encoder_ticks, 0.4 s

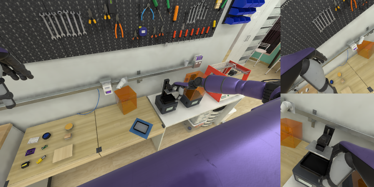R joints 47 66 -74 72 107 -24 -9, 776 -680 932, 1 30 -95, 100 0 1, 96, tips 27 21 218, 42 143 219, 10 143 219, -18 75 98, -39 74 89. L joints 86 57 -59 127 69 -98 62, 657 341 1466, 0 0 -100, -100 0 0, 168, tips 26 19 216, 37 -182 218, 7 -183 219, -22 -184 213, -49 -181 180. Torso joints 746. Camera 113 -30 1787, 67 -26 -69, -36 -93 1
2584,2803,1210,2868,3267,1769,1946,96,27,21,218,42,143,219,10,143,219,-18,75,98,-39,74,89,3031,2697,1371,3488,2838,935,2755,168,26,19,216,37,-182,218,7,-183,219,-22,-184,213,-49,-181,180,746

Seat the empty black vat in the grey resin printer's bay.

2580,2797,1207,2864,3255,1778,1951,81,27,47,215,40,130,218,10,129,217,-18,75,97,-38,74,89,3030,2698,1371,3488,2838,935,2755,168,26,19,216,37,-182,218,7,-183,219,-22,-184,213,-49,-181,180,746
